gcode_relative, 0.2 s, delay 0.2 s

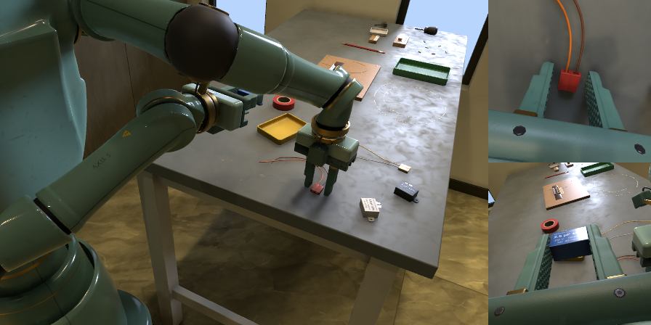R 338 375 996, -4 98 -17, 100 4 0, 37. L 483 442 813, 0 -1 -100, 100 5 0, 34. Camera 728 -144 1322, -48 64 -60, 78 62 3

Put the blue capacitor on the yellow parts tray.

T1 G91 G1 X0.8 Y0.7 Z-21.1 A0.0 B0.0 C0.0 S0.4
T2 G91 G1 X-1.8 Y-1.3 Z35.2 A-0.5 B-0.1 C0.0 S66.1
